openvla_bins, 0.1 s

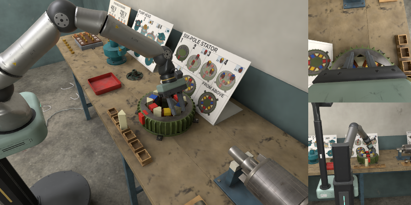R 98 30 849, 29 94 17, -85 34 -40, 35. Camera 656, -3 -79 -62

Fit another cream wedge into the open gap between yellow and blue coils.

128 128 128 128 128 128 116
